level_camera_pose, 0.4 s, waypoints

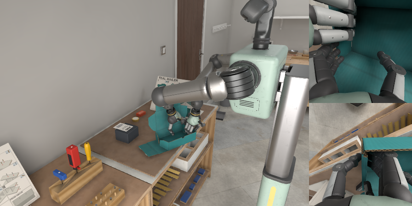R 232 794 1286, -7 99 9, -82 0 -57, 5, tips 0 -4 144, 23 19 146, 0 18 146, -23 17 145. L 138 766 1300, 32 92 24, -77 40 -51, 94, tips 0 53 145, 23 -59 145, 0 -59 145, -23 -52 147. Base. Camera 1654, -1 40 92, 100 3 0
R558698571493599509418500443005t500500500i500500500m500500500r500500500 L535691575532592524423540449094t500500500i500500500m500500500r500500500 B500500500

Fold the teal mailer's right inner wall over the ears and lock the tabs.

R558699571494599509418500442000t500509496i500494498m500494498r500493497 L534694574529593522423537449081i500513503m500513502
